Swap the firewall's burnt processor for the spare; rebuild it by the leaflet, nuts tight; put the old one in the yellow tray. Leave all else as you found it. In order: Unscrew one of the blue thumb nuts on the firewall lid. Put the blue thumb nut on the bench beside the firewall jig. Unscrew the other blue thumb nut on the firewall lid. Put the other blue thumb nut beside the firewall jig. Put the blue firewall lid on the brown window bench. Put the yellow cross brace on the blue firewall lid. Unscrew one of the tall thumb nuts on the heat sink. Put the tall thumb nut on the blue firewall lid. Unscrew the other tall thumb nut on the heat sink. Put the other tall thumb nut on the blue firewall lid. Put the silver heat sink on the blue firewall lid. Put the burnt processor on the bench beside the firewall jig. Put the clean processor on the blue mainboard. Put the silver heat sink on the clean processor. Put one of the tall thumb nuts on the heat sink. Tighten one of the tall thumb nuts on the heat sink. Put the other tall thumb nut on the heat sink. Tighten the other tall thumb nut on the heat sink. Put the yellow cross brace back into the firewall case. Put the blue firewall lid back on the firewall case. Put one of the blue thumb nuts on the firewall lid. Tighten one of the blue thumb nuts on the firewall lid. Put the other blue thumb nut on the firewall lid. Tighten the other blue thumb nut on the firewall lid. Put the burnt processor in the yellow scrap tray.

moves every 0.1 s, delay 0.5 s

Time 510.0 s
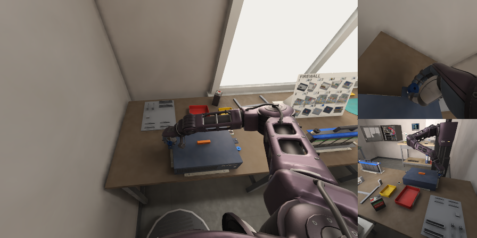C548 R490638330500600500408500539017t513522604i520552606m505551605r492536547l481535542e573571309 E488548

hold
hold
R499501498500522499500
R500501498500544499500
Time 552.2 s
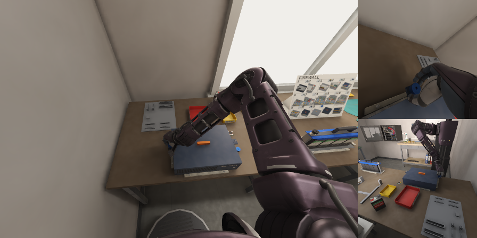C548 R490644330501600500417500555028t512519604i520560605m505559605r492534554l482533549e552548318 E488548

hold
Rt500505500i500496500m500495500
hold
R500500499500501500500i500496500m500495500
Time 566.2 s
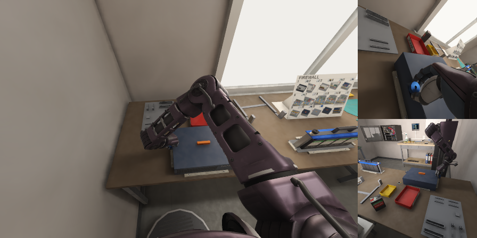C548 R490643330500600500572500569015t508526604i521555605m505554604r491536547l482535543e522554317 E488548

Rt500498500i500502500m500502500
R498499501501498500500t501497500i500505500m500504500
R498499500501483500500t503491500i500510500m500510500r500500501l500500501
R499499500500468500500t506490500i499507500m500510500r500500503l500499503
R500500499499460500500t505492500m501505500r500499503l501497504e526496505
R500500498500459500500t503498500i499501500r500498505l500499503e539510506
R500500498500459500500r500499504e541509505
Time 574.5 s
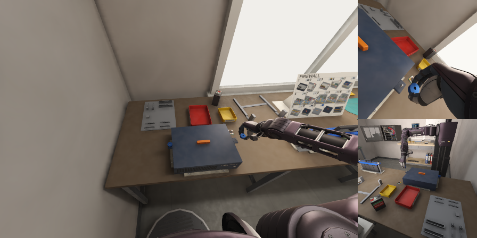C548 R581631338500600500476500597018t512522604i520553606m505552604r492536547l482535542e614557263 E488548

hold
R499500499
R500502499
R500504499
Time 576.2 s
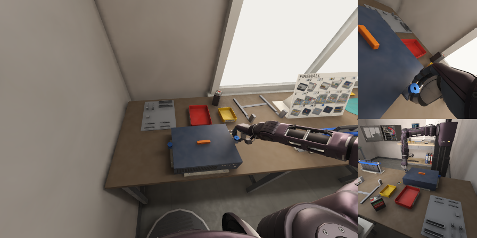C548 R578639339500600500470500595018t512522604i520552606m505552605r492536547l482535542e612558267 E488548

R499501499499529500500
R499500500500536500500
R500500500501543500500t505514496
R500500500501551499500
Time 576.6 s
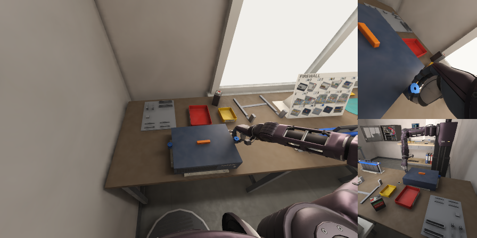C548 R578640339500600500470500595018t512522604i520552605m505552605r492536547l482535542e612559268 E488548

R500500500500556499500
R500500500500556500500
R499500499500547500500e480506531
R498501499499535499500e479491532
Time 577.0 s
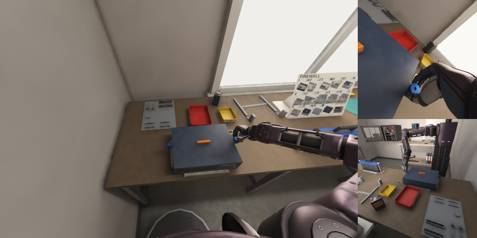C548 R578640339499600500510501599018t511522604i520552605m505552605r492536547l482535542e610560271 E488548

R498500499499527499500e478480532
R499500500500524499500e478479529
R499500500500527500500e477481527
R500500499499539500500
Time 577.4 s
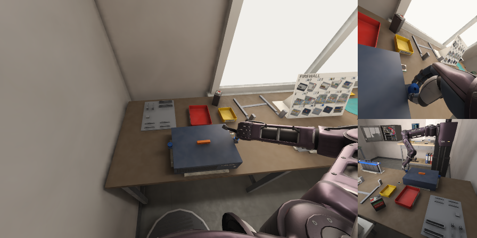C548 R579640339499600501577500564018t512521604i520552605m505552605r492536547l482535542e604563284 E488548

R500500499499551500500
R499500499499556500500m500498499
R499499500500552500500
R499499500500532500500e481497513
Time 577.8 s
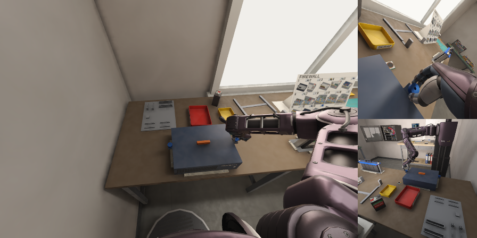C548 R578641338500600501596500529018t512521604i520552605m505552605r492536547l482535542e595556296 E488548

R499499500500512500500
hold
hold
R499500500t504511498i499493498
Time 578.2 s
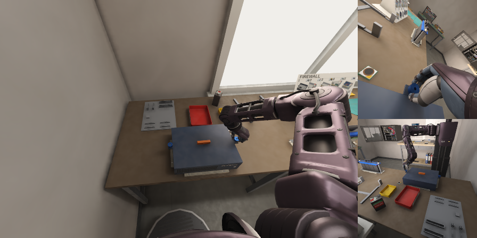C548 R579640338500600500592500460018t512521604i520552605m505552605r492536547l482535542e583552306 E488548

R498501501500496500500t501503500i500498500m500499500
R498501501500477500500t500499500i500501500m500501500
R499501500500456500500t500496500i500503500m500503500
R499500500500446501500t500495500i500503500m500504500e521492485
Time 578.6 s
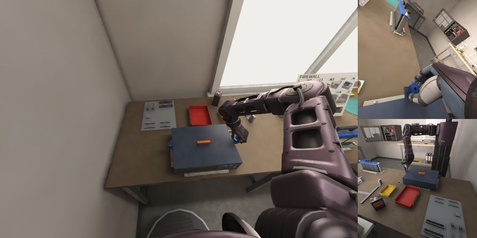C548 R579641338500600500582500443018t511521604i520552605m505552605r492536547l482535542e580552307 E488548

R499500499500444501500
R499500498500443500500t500500499i500503500m500503500e536507470
R498500498500443500500t501502500i500504500r500498502l500500502e544517459
R498499499500444500500m500502500r500498505l500499503
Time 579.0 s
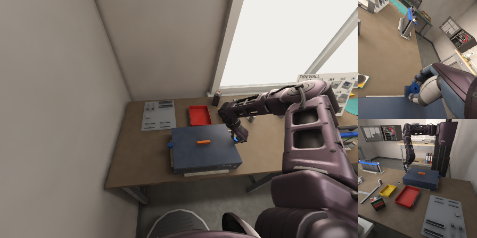C548 R579641338501600500596499472022t511520604i520554606m505555605r492536547l482535542e582550306 E488548

R500499500501444501500r500499504l501498505
R499500500501443501500l500499503
R500499499501445500500r500500502l501498503
R501498499501452500500l501499502
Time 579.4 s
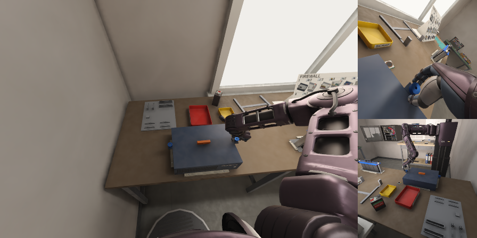C548 R578641338500600499586501551028t511518604i520558606m505558605r492535547l482535543e596552294 E488548

R501499500500461500500r500500502l501499502
R500500500500465500500r500500502
R500500501501476500500l500500501
R500499501501489501500r500500502
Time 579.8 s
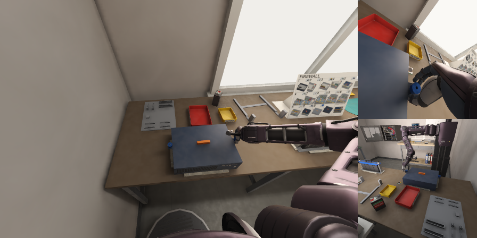C548 R578641338500600499521501598028t512519604i520560606m505560605r492534552l482533547e608555276 E488548

hold
R499499500500500500500
hold
Rt501502500i500496499m500498500
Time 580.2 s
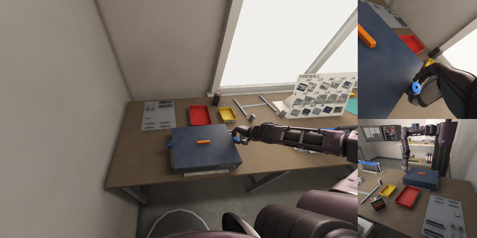C548 R578641338500600500473500596028t512519604i520560606m505560605r492534554l483532549e611556270 E488548

Rt501505500i500493499m500495500
R499500500
Rt500504500i500496500m500495500
R499500500500501499500t500499500i499501500m500495500
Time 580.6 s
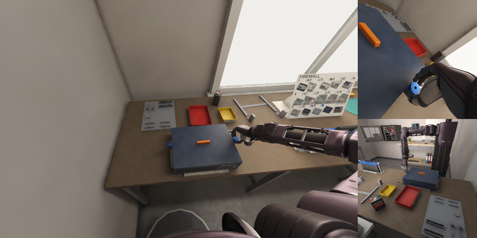C548 R578641338499600500470500596028t512519604i520560606m505560605r492534555l482532550e611556270 E488548

Rm500497500
R499500499500501500500t500506499i499497499m500499499e500503498
R499501499500511500500t501513497i499494499m500497498r500500498l500501498
R499501499499526500500t501511498i500495499l501500498
